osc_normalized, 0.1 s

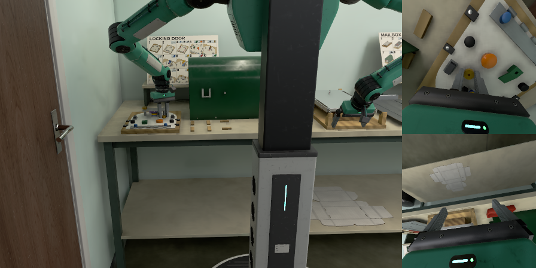R 200 -342 94, 59 0 -81, 0 100 0, 110. L 566 435 42, -1 0 -100, -47 88 0, 25. Base. Camera -1178 272 532, 95 -1 -32, -2 -100 -1

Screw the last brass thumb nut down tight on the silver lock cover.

[0.000, 0.000, 0.000, 0.000, 0.000, 0.000, -1.00, 0.000, 0.003, 0.052, 0.002, 0.000, 0.253, 0.74, 0.000, 0.000, 0.000]
